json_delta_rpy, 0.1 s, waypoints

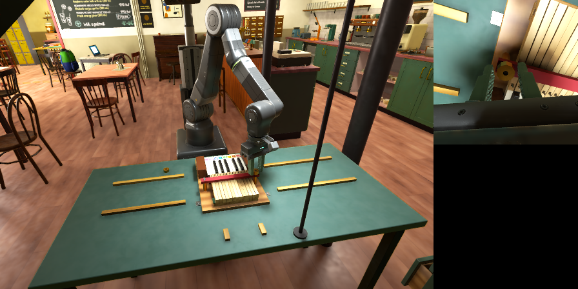R 475 172 827, 0 0 -100, 36 -93 0, 33. Base. Camera 1131 -67 1323, -86 13 -49, 16 99 -3

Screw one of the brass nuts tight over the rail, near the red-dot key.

{"arm": {"position": {"x": -0.6, "y": 0.2, "z": -0.7}, "rotation": {"roll": -0.1, "pitch": 0.0, "yaw": 0.1}, "grip": 0.23}, "base": {"forward": 0.2, "left": -0.6, "turn_left": 0.0}}
